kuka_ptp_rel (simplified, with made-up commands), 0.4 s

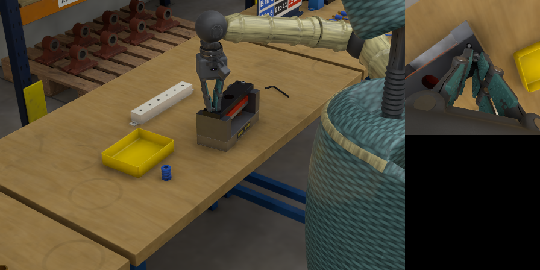R joints 90 38 103 108 94 102 -80, 691 -83 138, 0 1 -100, 49 87 1, 12. Torso joints 559. Base. Camera -605 1041 1051, 66 -55 -51, -65 -76 -3

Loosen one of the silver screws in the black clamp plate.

PTP_REL {A1 0.84, A2 -1.12, A3 -1.03, A4 -0.30, A5 0.14, A6 -0.42, A7 -43.66}
GRIP(8.1)
